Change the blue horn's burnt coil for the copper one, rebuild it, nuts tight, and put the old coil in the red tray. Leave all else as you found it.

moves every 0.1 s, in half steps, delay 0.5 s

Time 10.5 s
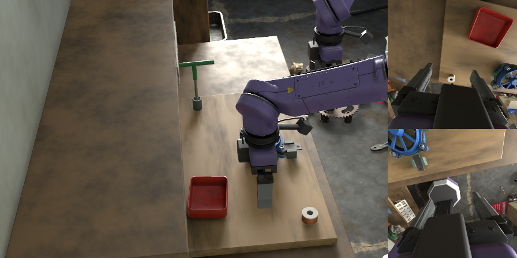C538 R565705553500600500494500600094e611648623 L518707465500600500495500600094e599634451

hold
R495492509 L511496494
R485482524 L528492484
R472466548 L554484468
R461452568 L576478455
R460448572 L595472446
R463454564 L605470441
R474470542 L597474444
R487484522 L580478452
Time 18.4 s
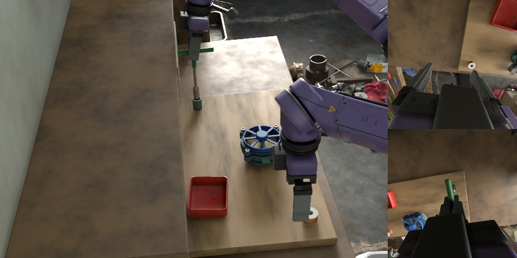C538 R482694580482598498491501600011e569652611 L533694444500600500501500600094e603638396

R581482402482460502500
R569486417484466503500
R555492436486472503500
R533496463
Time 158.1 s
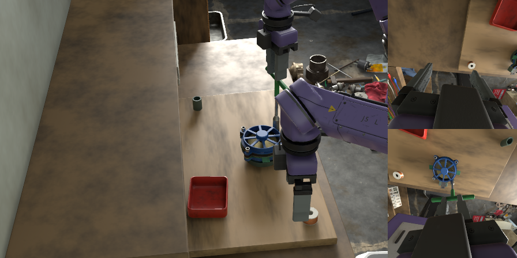C538 R533684537500600500467500594024e589628600 L533694444500600500501500600094e603638396

R500504500500632500500
R500528500500592500500e522480477
R502552500500548500500e503496493
R500550502
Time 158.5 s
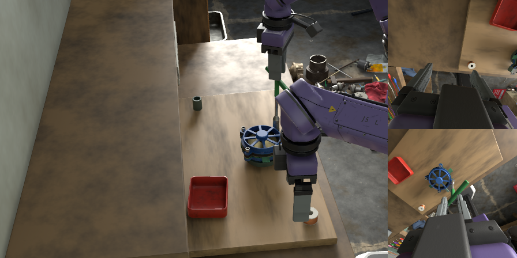C538 R533684537500600500548500588024e589628600 L533694444500600500501500600094e603638396

R498528502
hold
hold
hold
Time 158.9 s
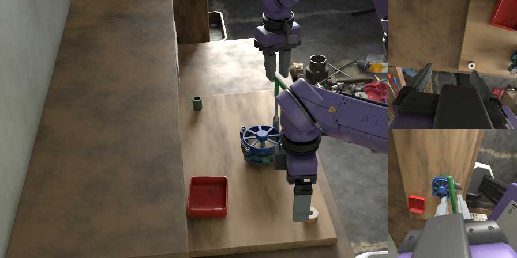C538 R533686537500600500592500539024e592625596 L533694444500600500501500600094e603638396

R500500500500498500476
hold
hold
hold
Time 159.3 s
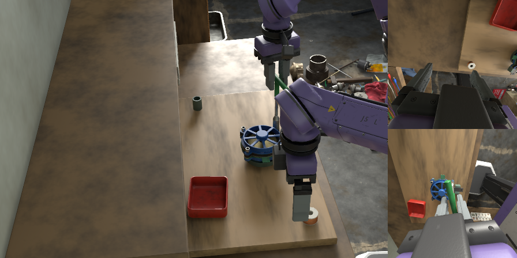C538 R533692537500600500594500534024e591626597 L533694444500600500501500600094e603638396

R500500500500492500500
R500500500500454500500
R500500500500410500500e470530533
R500500500500376500500
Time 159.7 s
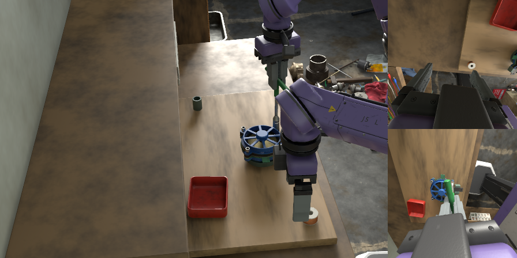C538 R533692537500600499594500534011e591626597 L533694444500600500501500600094e603638396

R500500502498364500500e454550544
R498500502498362500500
R500500500498362500500e458552535
R498500500500362500500
R500500498500362500500e460552524
